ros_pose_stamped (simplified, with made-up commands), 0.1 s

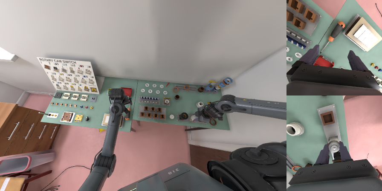R 203 -447 76, 0 0 -100, -88 47 0, 35. L 461 46 126, 0 0 -100, 0 100 0, 94. Base. Camera 215 -19 820, 37 -13 -92, -33 -94 0
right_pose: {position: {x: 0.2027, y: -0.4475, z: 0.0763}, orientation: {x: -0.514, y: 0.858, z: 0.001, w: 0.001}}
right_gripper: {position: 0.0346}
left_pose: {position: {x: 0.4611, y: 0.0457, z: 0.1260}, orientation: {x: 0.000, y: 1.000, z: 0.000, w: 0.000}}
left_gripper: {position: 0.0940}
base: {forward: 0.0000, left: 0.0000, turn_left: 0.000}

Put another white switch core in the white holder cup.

right_pose: {position: {x: 0.2027, y: -0.4475, z: 0.0702}, orientation: {x: -0.514, y: 0.858, z: 0.001, w: 0.001}}
right_gripper: {position: 0.0268}
base: {forward: 0.0000, left: -0.0001, turn_left: 0.000}
